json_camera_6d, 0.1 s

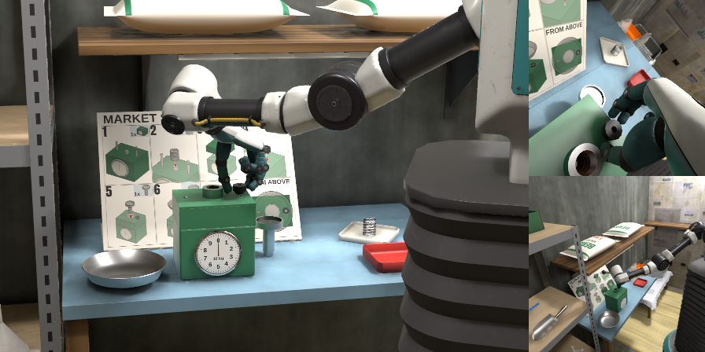R -48 16 1696, -1 97 26, 86 -13 50, 33, tips 15 23 124, 24 70 125, 6 70 125, -10 40 66, -21 39 60. Base. Camera 620, 1 -97 -26
{"arm": {"position": [-0.048, 0.016, 1.696], "rotation": [-0.518, -0.230, 0.824, 0.855, -0.125, 0.503], "gripper": 0.033, "thumb": [0.015, 0.023, 0.124], "index": [0.024, 0.070, 0.125], "middle": [0.006, 0.070, 0.125], "ring": [-0.010, 0.040, 0.066], "little": [-0.021, 0.039, 0.060]}, "base": [0.000, 0.000, 0.000]}

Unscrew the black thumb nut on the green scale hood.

{"arm": {"position": [-0.048, 0.016, 1.696], "rotation": [-0.521, -0.228, 0.822, 0.853, -0.125, 0.506], "gripper": 0.020, "thumb": [0.015, 0.034, 0.124], "index": [0.024, 0.060, 0.125], "middle": [0.006, 0.060, 0.125], "ring": [-0.010, 0.040, 0.066], "little": [-0.021, 0.039, 0.060]}, "base": [0.000, 0.000, 0.000]}
